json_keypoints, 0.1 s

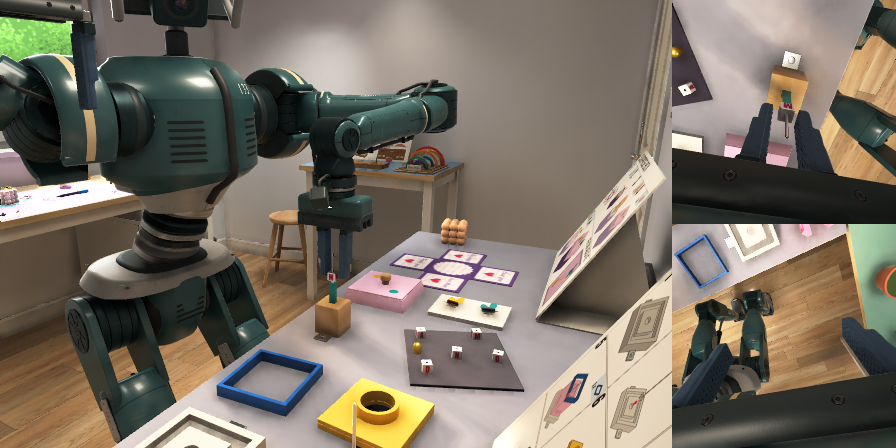R 254 -330 1195, 0 0 -100, 0 -100 0, 110. L 320 64 928, 1 0 -100, -99 -17 -1, 24. Base. Camera 780 -523 1199, -59 76 -26, 79 62 0
{"right": {"points": [254.0, -330.4, 1315.4, 254.0, -265.3, 1195.4, 254.0, -395.3, 1195.3]}, "left": {"points": [319.0, 64.6, 1047.7, 298.5, 60.8, 927.5, 341.4, 68.2, 927.8]}, "base": [0.0, 0.0, 0.000]}

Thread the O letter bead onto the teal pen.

{"right": {"points": [253.8, -330.2, 1315.4, 253.8, -265.1, 1195.5, 253.8, -395.1, 1195.4]}, "left": {"points": [321.2, 82.9, 1067.7, 298.2, 78.6, 947.5, 346.1, 86.8, 947.9]}, "base": [-0.2, 0.1, 0.000]}
